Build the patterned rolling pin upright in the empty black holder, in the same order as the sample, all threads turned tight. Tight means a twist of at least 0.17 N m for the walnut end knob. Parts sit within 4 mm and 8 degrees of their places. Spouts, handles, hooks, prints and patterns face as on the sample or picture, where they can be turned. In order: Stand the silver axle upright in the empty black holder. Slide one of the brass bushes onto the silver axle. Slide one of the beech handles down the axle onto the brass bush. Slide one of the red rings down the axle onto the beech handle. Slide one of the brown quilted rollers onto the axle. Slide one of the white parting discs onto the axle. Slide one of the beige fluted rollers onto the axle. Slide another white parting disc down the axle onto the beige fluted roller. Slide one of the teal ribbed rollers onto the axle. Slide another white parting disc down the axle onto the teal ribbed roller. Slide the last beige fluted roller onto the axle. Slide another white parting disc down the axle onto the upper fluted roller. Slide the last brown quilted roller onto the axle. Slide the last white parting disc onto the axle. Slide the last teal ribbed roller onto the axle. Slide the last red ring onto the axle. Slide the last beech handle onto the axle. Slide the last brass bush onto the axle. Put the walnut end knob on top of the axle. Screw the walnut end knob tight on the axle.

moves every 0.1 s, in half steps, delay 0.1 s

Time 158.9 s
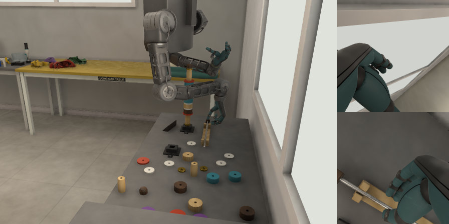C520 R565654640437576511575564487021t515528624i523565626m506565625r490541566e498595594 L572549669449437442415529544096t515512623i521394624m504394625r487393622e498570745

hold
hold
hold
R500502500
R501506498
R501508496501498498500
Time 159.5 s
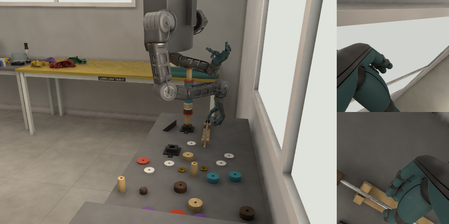C520 R566655641436576511575565487021t515528624i523565626m506565625r490541566e498595594 L572549669449437442415529544096t515512623i521394624m504394625r487393622e498570745

R502510494
R501510496
R501510496
R501510496
R499512498
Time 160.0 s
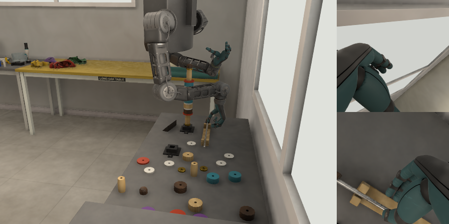C520 R566657639437577511576564487021t515528624i523565626m506565625r490541566e498595594 L572549669449437442415529544096t515512623i521394624m504394625r487393622e498570745

R496512499
R494510500
R494508500
R494508500
R494510500
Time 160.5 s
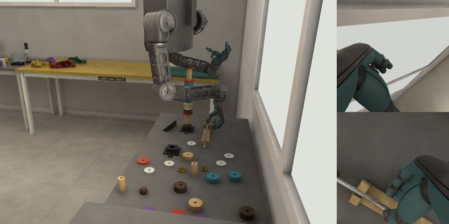C520 R565660639437577511576564487021t515528624i523565626m506565625r490541566e497596594 L572549669449437442415529544096t515512623i521394624m504394625r487393622e498570745

R493510502
R493508502
R494508500
R494508500
R494508500
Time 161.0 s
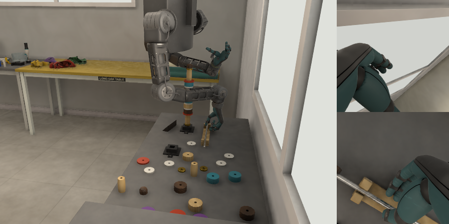C520 R563662639437577511576564487021t515528624i523565626m506565625r490541566e496596594 L572549669449437442415529544096t515512623i521394624m504394625r487393622e498570745

R494506500
R496506501
R496504501
R498504501
R498506499
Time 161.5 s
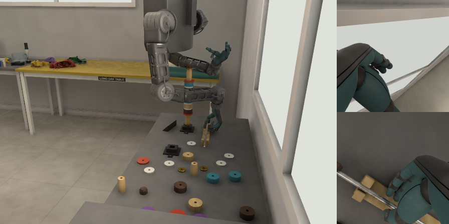C520 R562664640437577511576564487021t515528624i523565626m506565625r490541566e495596594 L572549669449437442415529544096t515512623i521394624m504394625r487393622e498570745

R500506500
R500506500
R500506500
R500506500
R500506500
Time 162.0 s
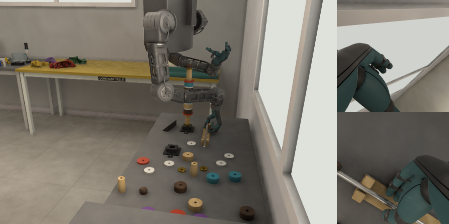C520 R562665640437577511576564487020t515528624i523564626m506564625r490541566e495596594 L572549669449437442415529544096t515512623i521394624m504394625r487393622e498570745

R500498500
Ri501501500
hold
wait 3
R500498500
R500496500
